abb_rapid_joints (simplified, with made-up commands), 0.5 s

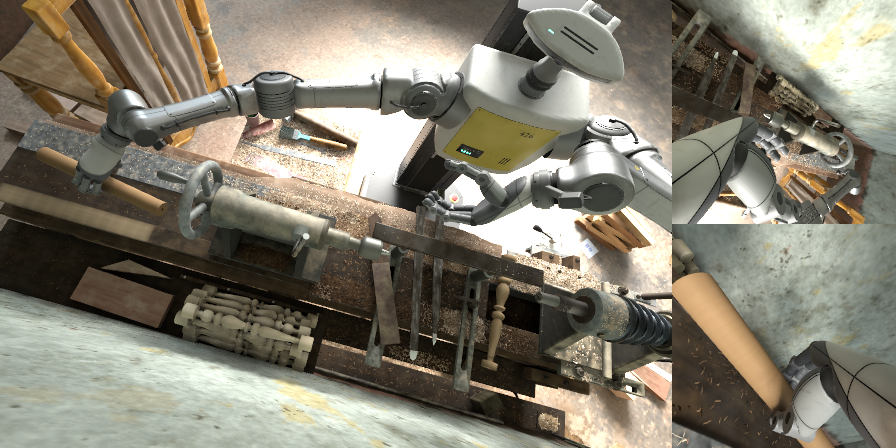R joints 22 79 6 42 75 -46 -42, 502 -987 860, 16 -42 -89, 96 -15 24, 34, tips 14 24 134, 24 74 135, 6 76 135, -11 74 131. L joints 111 46 -61 123 101 -46 173, 420 -203 1193, -27 -95 -13, -49 2 87, 64, tips 12 -10 134, 25 -91 136, 7 -91 135, -11 -91 131. Torso joints 549. Camera 729 -383 1717, -33 2 -95, -25 96 11
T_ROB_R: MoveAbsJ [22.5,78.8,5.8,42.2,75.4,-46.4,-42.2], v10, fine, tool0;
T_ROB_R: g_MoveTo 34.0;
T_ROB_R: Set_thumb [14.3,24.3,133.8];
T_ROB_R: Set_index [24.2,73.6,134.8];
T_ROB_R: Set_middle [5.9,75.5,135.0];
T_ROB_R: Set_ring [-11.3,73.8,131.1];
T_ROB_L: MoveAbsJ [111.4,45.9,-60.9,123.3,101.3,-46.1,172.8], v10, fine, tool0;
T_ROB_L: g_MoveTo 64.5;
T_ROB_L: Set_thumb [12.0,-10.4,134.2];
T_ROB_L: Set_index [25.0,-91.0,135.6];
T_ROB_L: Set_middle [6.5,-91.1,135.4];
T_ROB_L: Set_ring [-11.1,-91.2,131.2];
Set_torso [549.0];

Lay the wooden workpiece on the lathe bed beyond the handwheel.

T_ROB_R: MoveAbsJ [20.3,78.0,6.8,43.5,75.5,-45.0,-42.4], v20, fine, tool0;
T_ROB_R: g_MoveTo 19.1;
T_ROB_R: Set_thumb [15.3,52.3,125.8];
T_ROB_R: Set_index [23.5,59.8,131.1];
T_ROB_R: Set_middle [6.3,67.9,132.2];
T_ROB_R: Set_ring [-11.2,68.8,129.5];
T_ROB_L: Set_thumb [11.6,-10.5,134.2];
T_ROB_L: Set_index [25.2,-91.5,135.5];
T_ROB_L: Set_middle [6.5,-91.3,135.4];
T_ROB_L: Set_ring [-11.0,-91.4,131.2];
